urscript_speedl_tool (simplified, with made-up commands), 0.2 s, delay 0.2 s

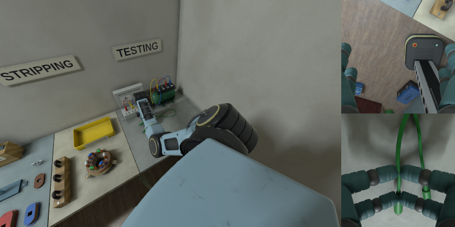R -166 643 479, 0 100 0, 65 0 -76, 0, tips 19 -7 109, 19 9 109, -19 8 108, -19 -7 108. L -520 371 -106, 0 100 0, 55 0 84, 112, tips 19 66 131, 19 -66 131, -19 -66 131, -19 66 131. Base. Head -57 49. Camera 662, 0 76 65, 100 0 0

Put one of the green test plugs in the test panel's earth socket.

right: speedl(in_tool([0.010, -0.021, -0.069, 0.21, 0.02, -0.09]), a=5)
right: rq_move(255)
right: set_thumb([0.000, 0.000, 0.000])
right: set_index([0.000, 0.000, 0.000])
right: set_middle([0.000, 0.000, 0.000])
right: set_ring([0.000, 0.000, 0.000])
left: speedl(in_tool([0.000, 0.000, 0.000, 0.00, 0.00, 0.00]), a=5)
left: rq_move(0)
left: set_thumb([0.000, 0.000, 0.000])
left: set_index([0.000, 0.000, 0.000])
left: set_middle([0.000, 0.000, 0.000])
left: set_ring([0.000, 0.000, 0.000])
set_base([0.000, 0.000, 0.00])
set_head([0.00, 0.00])
